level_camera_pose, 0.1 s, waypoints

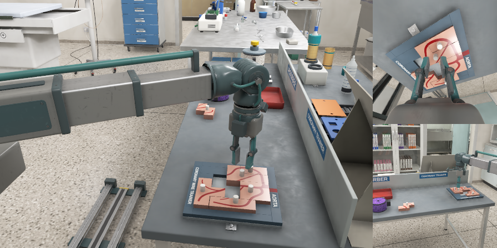R 143 463 726, 0 100 0, 83 0 -56, 25. Base. Camera 537, 0 44 90, 100 1 0
R536616432500600500583500444025 B500500500

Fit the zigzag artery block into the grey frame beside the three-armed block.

R533612454500600500582500443032
